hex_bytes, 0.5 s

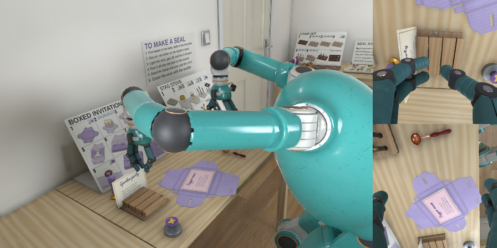R 108 417 1054, -1 100 -1, 69 0 -73, 126, tips 0 -75 146, 12 74 147, -12 74 147. L -176 472 824, -1 100 0, 79 0 -61, 14, tips 0 16 145, 12 -15 146, -12 -15 146. Base. Camera 607, -3 37 93, 100 7 0

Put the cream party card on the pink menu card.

8008008008008008000008008008008008008008008008006E459B90D7F5809800E36800800800800800800800800800800800800
